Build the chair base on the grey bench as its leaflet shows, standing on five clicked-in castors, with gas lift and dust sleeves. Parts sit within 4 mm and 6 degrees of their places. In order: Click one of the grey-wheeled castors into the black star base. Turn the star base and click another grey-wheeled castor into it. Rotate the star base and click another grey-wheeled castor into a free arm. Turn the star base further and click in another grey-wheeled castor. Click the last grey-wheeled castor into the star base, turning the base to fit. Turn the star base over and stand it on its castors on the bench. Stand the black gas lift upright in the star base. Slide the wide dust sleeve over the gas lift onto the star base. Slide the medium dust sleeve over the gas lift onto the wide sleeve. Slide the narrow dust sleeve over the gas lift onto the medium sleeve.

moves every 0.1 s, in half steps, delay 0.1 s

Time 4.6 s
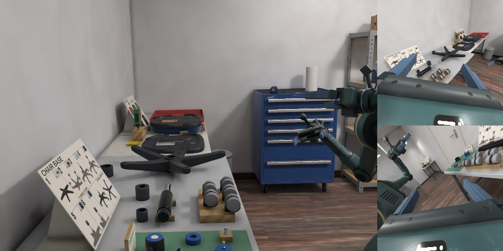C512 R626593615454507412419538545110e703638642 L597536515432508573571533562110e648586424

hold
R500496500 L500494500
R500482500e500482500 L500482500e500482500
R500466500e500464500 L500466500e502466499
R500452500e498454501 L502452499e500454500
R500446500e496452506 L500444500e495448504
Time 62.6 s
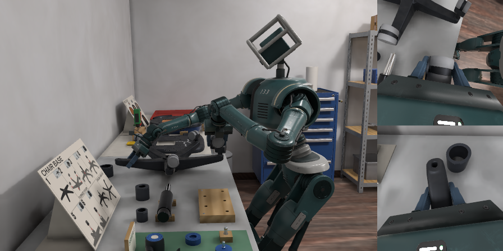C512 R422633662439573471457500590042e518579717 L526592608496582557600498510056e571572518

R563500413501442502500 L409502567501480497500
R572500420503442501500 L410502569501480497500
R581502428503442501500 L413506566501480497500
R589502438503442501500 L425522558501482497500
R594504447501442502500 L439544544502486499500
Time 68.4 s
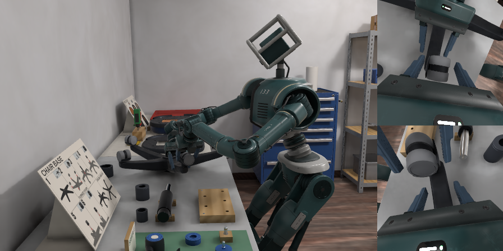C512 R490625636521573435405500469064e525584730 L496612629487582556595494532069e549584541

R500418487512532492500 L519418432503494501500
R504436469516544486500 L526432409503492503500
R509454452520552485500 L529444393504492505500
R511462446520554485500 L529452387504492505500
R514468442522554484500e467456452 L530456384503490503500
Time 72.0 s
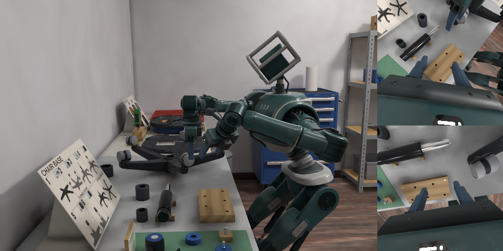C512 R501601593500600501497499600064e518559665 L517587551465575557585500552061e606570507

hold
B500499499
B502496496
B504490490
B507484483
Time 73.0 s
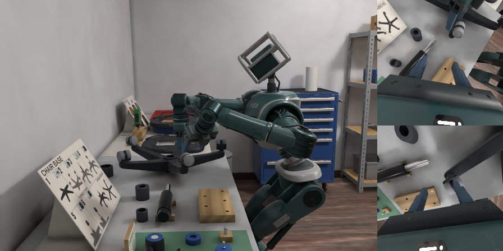C512 R489601618500600501507499600064e514559685 L501587574471575560590500543061e588570519

B515463462
B515462462
B515463462
B514465464
B513469467
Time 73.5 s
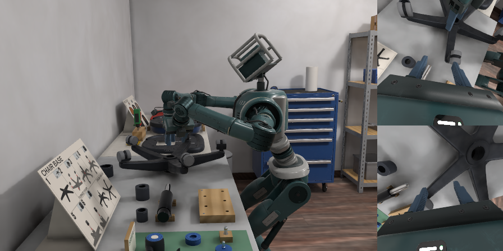C512 R477601653500600501520499598064e511559716 L483587608480575563595500531061e561570542

B511473472
B510477477
B507482482
B505488488
B502495494
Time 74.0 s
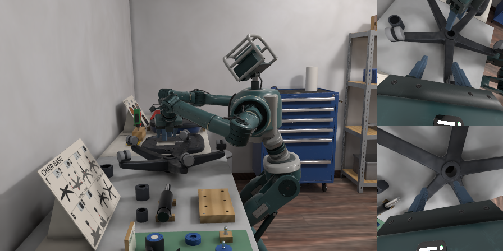C512 R472601676500600500529500596064e511559738 L473587631485575565598500522061e544570559

hold
hold
hold
hold
R499528498500502500500
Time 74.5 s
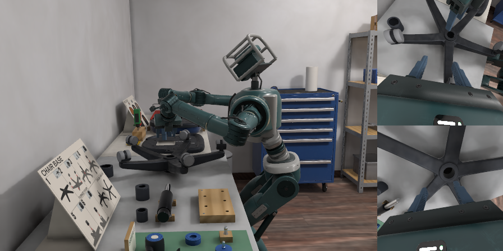C512 R471601677500600501529499596064e511559739 L473587632486575565598500522061e543570561

R500558494500506500500
R499586492499506498500
R497596492498506501500
R499592496
R500576500
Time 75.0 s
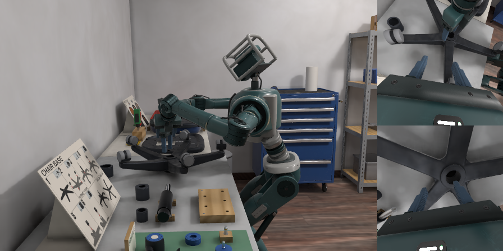C512 R471619676500600500534500594064e511567740 L473587632486575565598500522061e543570561

R500560500
R500552500
R500546500
R500538500
R500524500
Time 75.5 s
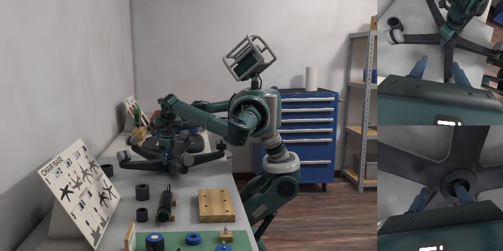C512 R471635676500600500534500594064e511576740 L473587632486575565598500522061e543570561

hold
hold
R500498500500500500460
R500498500500500500460
R500500500500500500460
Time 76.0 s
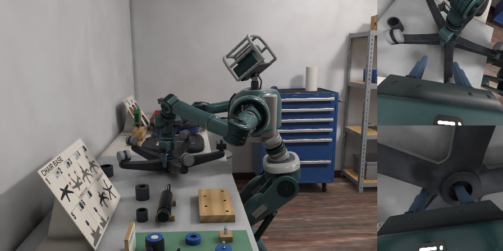C512 R471636676500600500534500594059e511577740 L473587632486575565598500522061e543570561

R500500500500500500460
R500500500500500500460
R501500497499500498462
R501496497
R501476497
R502452499498500501500 L499498503501500497500
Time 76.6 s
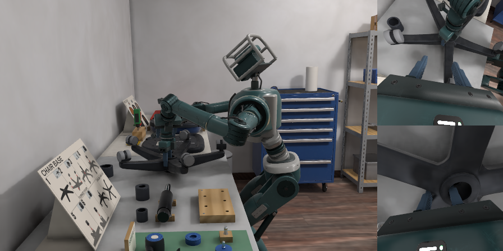C512 R471636676500600500534500594037e511577740 L473587632486575565598500522061e543570561

R499422504492500503500 L498486511506496487500
R496394514489498504500 L493474523511494475500
R493386522480496503500 L490470531514492468500
R492388526472496505500 L488468534517492464500
R494392532468498507500 L488466534517492464500
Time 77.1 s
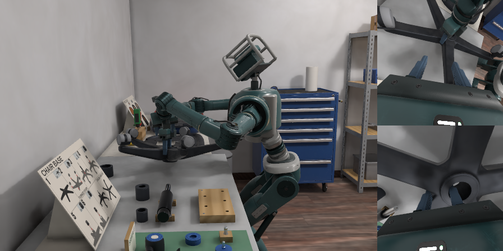C512 R470619678497599487532513594037e510571749 L471583636494572569596484525061e535574565

R494390532468498507500 L486466534516492465500
R493388530468496507500 L488466534516492465500
R493388530468496507500 L486466532517490464500
R494392532469496508500 L486466532517490464500
R495396534469498508500 L486466532517492464500
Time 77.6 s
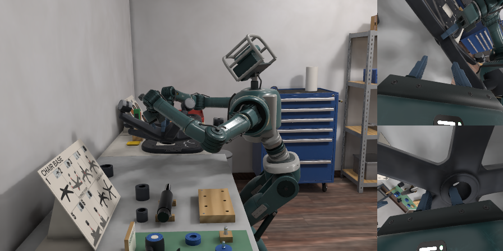C512 R468594685491589455527546585037e513568769 L467575645510560580583450527061e521578573

R495402534467498509500 L488466534517492464500
R495406535467498509500 L486464532517492464500
R495412535467498509500 L486464532516490465500
R495414535467500509500 L486464532516490465500
R495422535467500509500 L486462532517492464500
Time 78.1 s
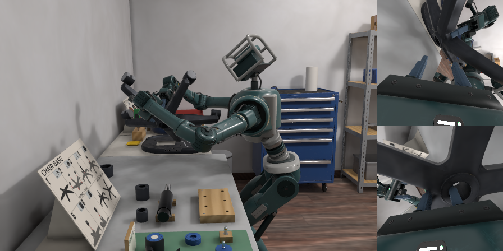C512 R466571693487568428520573565037e518571781 L463566653520542589560423523061e513579580

R495426535469500508500 L483464531518492466500
R495436535469498508500 L483464531517490464500
R495440535467498509500e513534513 L484462533517490464500
R496448537466500512500e515540514 L485462537516492465500
R494456538468500511500 L485464543516492467500
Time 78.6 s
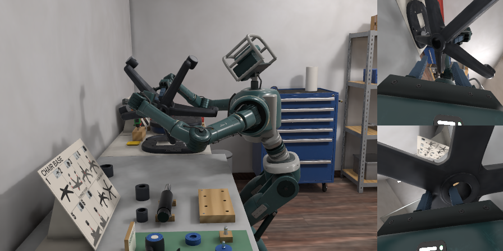C512 R464556702483540410511592538037e522578787 L458556662523520595530406513061e508580586

R496462537467500509500 L488464559516492467500
R495468535467500509500 L494466574515492470500
R497474535467502509500 L504474592511494477500
R498478530473500507500 L511484600508496487500
R500482517486500503500 L515492586504498494500
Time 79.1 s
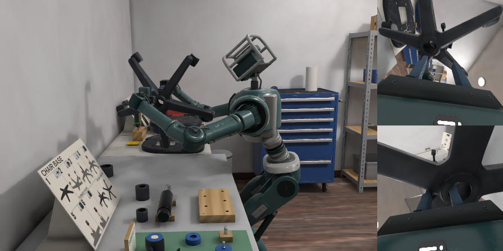C512 R462549711481507402502600507037e526591789 L455548678520502598503400502061e503582593

L514496559
L510498530
L506498511
hold
hold
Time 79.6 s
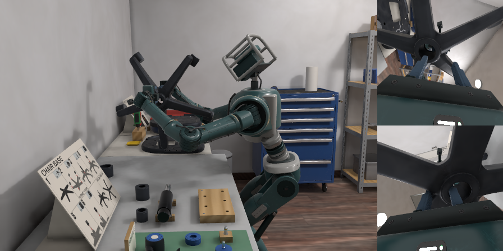C512 R461548714481501402501600501037e527593789 L458547693519500598500400500061e500583598

hold
hold
hold
R506490498 L503498497
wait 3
L510498522
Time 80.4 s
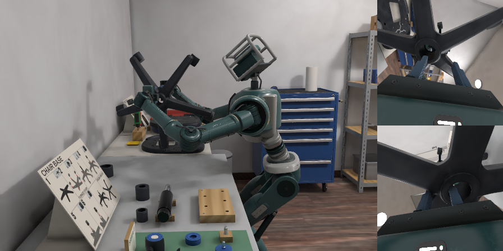C512 R462548713481501402501600501037e527593789 L458547692519500598500400500061e500583598

L514496542501500497500
L518496551
L514496546
L512496542
L512498540
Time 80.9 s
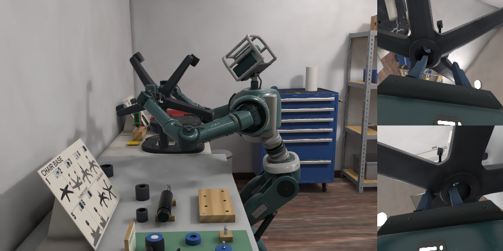C512 R462548713481501402501600501037e527593789 L460547701519499598499400499061e498583602

L510498537
L508498531
L506498519
hold
hold
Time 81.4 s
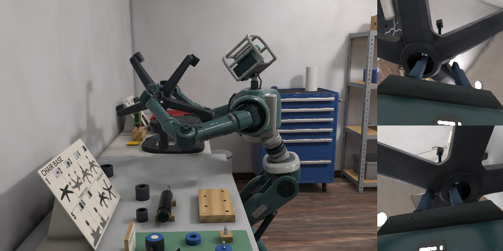C512 R462548713481501402501600501037e527593789 L462547710519499598499400500061e496583607

L502498499500500500460
L502498499500500500460
L502498499500500500460
L504498499500500500460
L504498499500500500461
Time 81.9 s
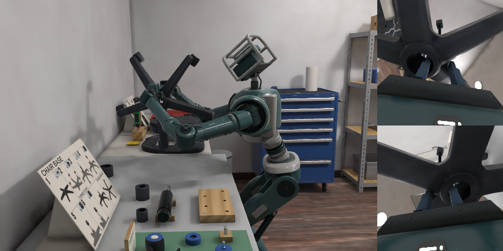C512 R462548713481501402501600501037e527593789 L462547710519499598499400500039e496583607

hold
L504498499
hold
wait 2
R503496501498500501525
hold
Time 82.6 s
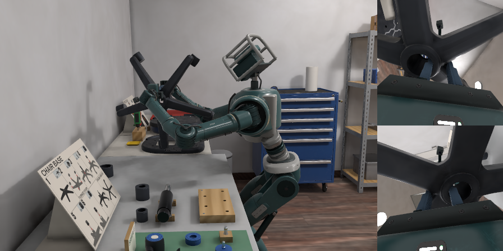C512 R462548713482501402501600501037e527593789 L461547710519499598498400500032e496582607

hold
hold
R500502500
hold
R503504516
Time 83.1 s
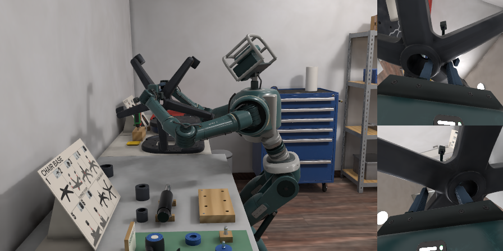C512 R462547713482499402500600499063e527593789 L461548710519504598499400504032e496581607

R510504541
R514502567
R520502582
R521502592503500501500
R524504593503500503500
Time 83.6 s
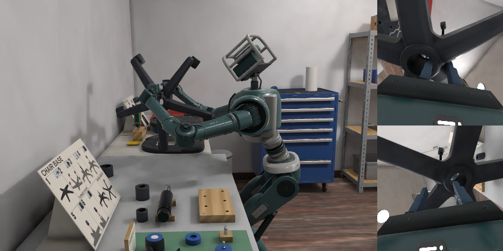C512 R464547728481500402500600500062e531593794 L461548710519504598499400504032e496581607

R527506590506500511522
R530512587513498519500
R532518580517498526500 L506482498504502501500
R532520569521498531500 L508474497491504503500
R533522560522496533500 L511468494479504507500
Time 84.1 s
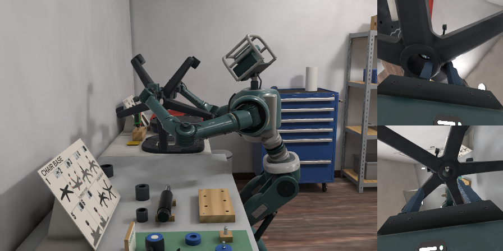C512 R471550751481506402485598509084e540592804 L462548710520507598500400507032e495580607

R531520553524496532500 L511468494475504508500
R530522551524496534500e522500516 L511466490475506508500
R528522550522498535500 L511472490475506508500
R528524552522498535500 L512484492474504509500
R530522549524498532500 L510498492474504509500
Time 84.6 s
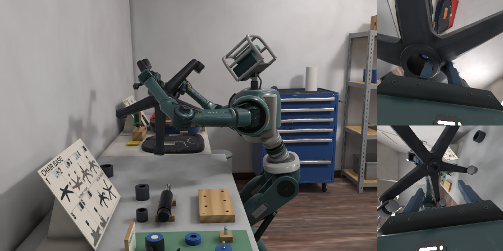C512 R478556765480520404456586527084e547592809 L464543708523540589508408539032e493563610

R530522549524496532500 L510508492474506509500
R528522550522496535500 L509514490474506511500
R528522552522496535500 L511524490472506512500
R528522552522498533500 L511530488472504510500
R528520552524498534500 L513540489470504510500
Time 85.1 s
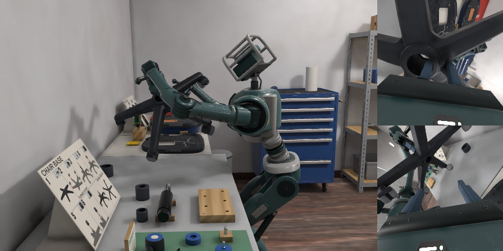C512 R485562779474532409433562541084e555592814 L466550706521568571519426565032e493552615

R528520552524498534500 L513548489470504510500
R528520552522496535500 L511554488470506510500
R526520552522496535500 L510560486470506510500
R526522550524496532500 L510566486468506511500
R528522552524498534500e547498514 L512572485466506512500e499498509
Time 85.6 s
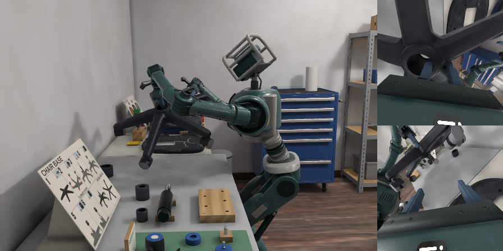C512 R492568792465540415417529548084e565593818 L469567703516587546529451582032e493550618

R528518550522498533500e551494514 L511580483464506512500e498500513
R524516545519498530500e544496510 L511584483465506514500e496504514
R517512530513498521500 L511588483465506514500e495508516
R507506514 L511592483464506512500e494510521
R504500505 L509590484468506511500e493512528
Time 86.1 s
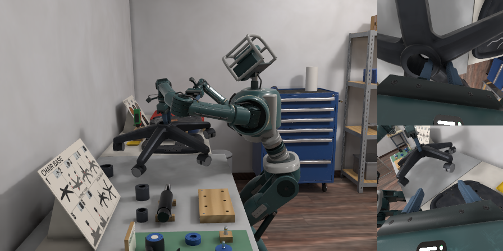C512 R497573803456544421413500549084e576593820 L471592700506598517537482591032e492552620

L506580487474504509500e493516523
L503562490484502508500e494516519
L504546494e496514512
L503528497494500502500e497510510
L501516497e498504511
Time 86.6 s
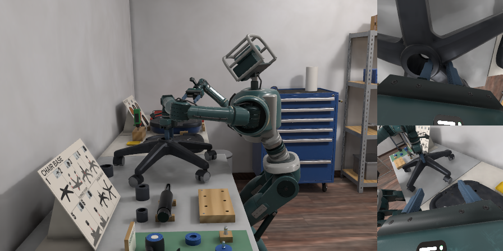C512 R497572803456544421413500549084e576593820 L473613697501600502540498592032e490559623

L503512501e498504507
L500510500e499508498
L500514500501500502500e499506503
Le499508498
hold
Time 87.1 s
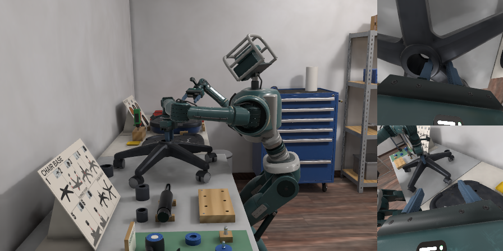C512 R497572803456544421413500549084e576593820 L473614697501600500540499592032e490559624

hold
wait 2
R498500501
R494502502
hold
hold
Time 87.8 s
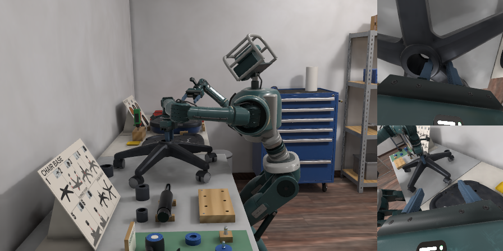C512 R497573803456544421413500549084e576593820 L473614697501600500540499592032e490559624

hold
L500490500500500500500
hold
hold
hold
hold
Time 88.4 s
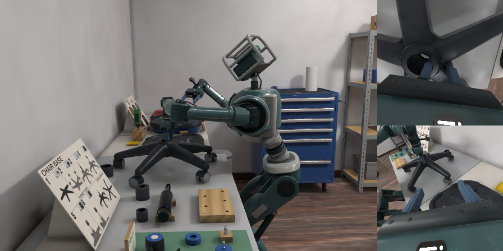C512 R496573803456544421413501549084e576593820 L473614697501600500540499592032e490559624

L502488499
hold
hold
L500488500
L500500500500500500528
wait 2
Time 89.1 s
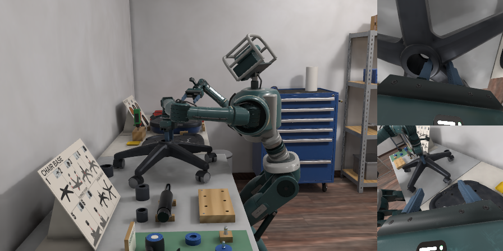C512 R497573803456544421413500549084e576593820 L472614697501600501540499592038e490559624

hold
hold
hold
L502496499
L502482499499500503500
L501460496499498503500
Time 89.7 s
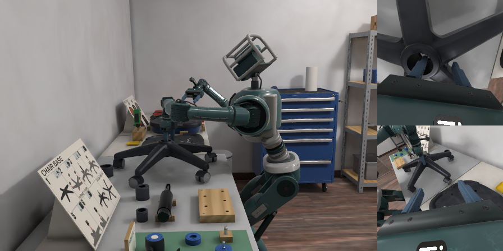C512 R497573803456544421413500549084e576593820 L473614697501600500540499592060e490559624

L501436489499494503500
L499428473497486503520
L498444446494472508500
L498472420493462511500
L496490408492456513500
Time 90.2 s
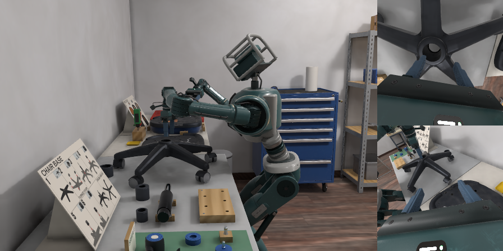C512 R497573803456544421413500549084e576593820 L473600691497600498530503595073e492552620

R498500488 L496498408490456514500
R494504464 L496500408490454514500
R490508434499498503500 L498500408490454514500
R485510408 L497500406490454514500
R485510395498498501500 L500500407490454514500
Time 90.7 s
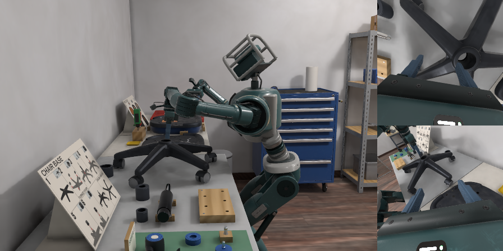C512 R496573796456543421413500549084e576595819 L472599668487598487489512599080e498550603

R483512389498498501500 L500500407490454514500e534498444
R483512388496498501500 L499500405490454514500e535498448
R483512389496498501500 L497498406490456514500e538490451
R484510391496498501500 L499498410490456514500e539486455
R485510389497496503500 L502498406490454514500e540494457
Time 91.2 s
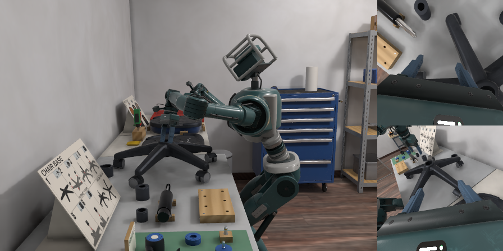C512 R491577768457542420412500547084e573602816 L472599643484595472449516585080e507550588

R483510389 L502500406490454514500e539500459
R483512389496498501500 L502500406490454514500e540500461
R483510389496498501500 L502498406490456514500e540500463
R484512391496498501500 L502498408490456514500
R485510400 L502498406490454514500
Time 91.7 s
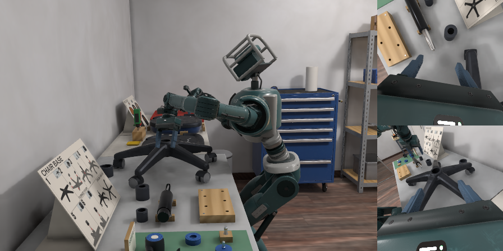C512 R487580739458539418411500545084e561607809 L473598619486590458418514556080e518549578

R488508422498498501500 L502500408490454514500
R491504450 L502500406490456514500
R496502476 L503504404490456514500
L504512399492458513500
L504526399493466511500
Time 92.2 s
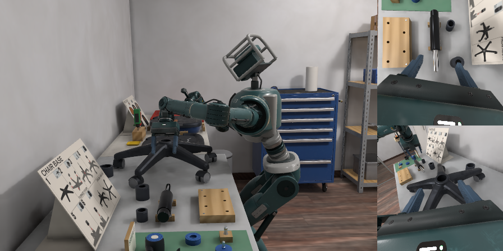C512 R485581721459538417410500544084e552609802 L473599595495584446402505518080e527555569

L502536406494478506500
L501536430497490503500
L500528456
L500514481
L500504494498500501500
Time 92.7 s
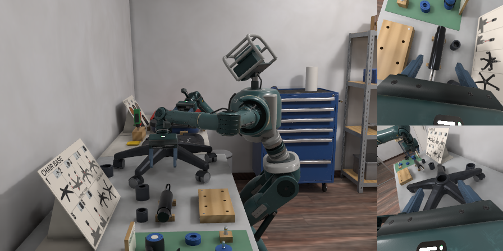C512 R485581721459538417410500544084e552609802 L474606574500582443400500500080e536562564

hold
hold
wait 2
L499500503
L497502503
L497502503
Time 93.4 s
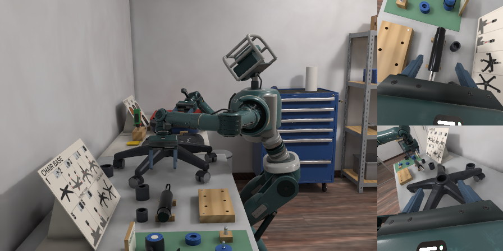C512 R485581721459538417410500544084e552609802 L474607574500582442400500500080e536562564

hold
hold
L500504500
L504526494
L508554487
